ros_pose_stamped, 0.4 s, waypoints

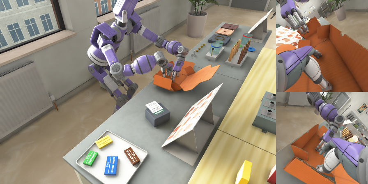R 562 -122 122, 11 -1 -99, 11 99 0, 38, tips 15 20 124, 24 73 126, 6 73 125, -10 40 66. L 578 46 15, 1 -2 -100, -2 100 -2, 96, tips 16 9 122, 23 -106 124, 6 -107 124, -10 -40 66. Base. Camera 969 -1257 925, -39 68 -62, 88 48 -3
right_pose: {position: {x: 0.5617, y: -0.1224, z: 0.1221}, orientation: {x: 0.056, y: 0.997, z: -0.004, w: 0.056}}
right_gripper: {position: 0.0376}
right_thumb: {thumb_x: 0.0150, thumb_y: 0.0204, thumb_z: 0.1242}
right_index: {index_x: 0.0236, index_y: 0.0726, index_z: 0.1256}
right_middle: {middle_x: 0.0063, middle_y: 0.0733, middle_z: 0.1253}
right_ring: {ring_x: -0.0102, ring_y: 0.0403, ring_z: 0.0657}
left_pose: {position: {x: 0.5776, y: 0.0456, z: 0.0150}, orientation: {x: -0.008, y: 1.000, z: -0.010, w: 0.005}}
left_gripper: {position: 0.0960}
left_thumb: {thumb_x: 0.0156, thumb_y: 0.0094, thumb_z: 0.1224}
left_index: {index_x: 0.0234, index_y: -0.1056, index_z: 0.1242}
left_middle: {middle_x: 0.0063, middle_y: -0.1066, middle_z: 0.1245}
left_ring: {ring_x: -0.0098, ring_y: -0.0404, ring_z: 0.0660}
base: {forward: 0.0000, left: 0.0000, turn_left: 0.000}

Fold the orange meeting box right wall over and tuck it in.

right_pose: {position: {x: 0.5552, y: -0.1812, z: 0.0874}, orientation: {x: 0.056, y: 0.997, z: -0.002, w: 0.050}}
right_gripper: {position: 0.0378}
right_thumb: {thumb_x: 0.0148, thumb_y: 0.0200, thumb_z: 0.1242}
right_index: {index_x: 0.0236, index_y: 0.0728, index_z: 0.1256}
right_middle: {middle_x: 0.0064, middle_y: 0.0739, middle_z: 0.1250}
right_ring: {ring_x: -0.0102, ring_y: 0.0400, ring_z: 0.0657}
left_pose: {position: {x: 0.5769, y: 0.0470, z: 0.0073}, orientation: {x: -0.011, y: 1.000, z: 0.001, w: 0.000}}
left_thumb: {thumb_x: 0.0163, thumb_y: 0.0084, thumb_z: 0.1227}
left_index: {index_x: 0.0235, index_y: -0.1057, index_z: 0.1242}
left_middle: {middle_x: 0.0053, middle_y: -0.1047, middle_z: 0.1264}
left_ring: {ring_x: -0.0100, ring_y: -0.0403, ring_z: 0.0663}
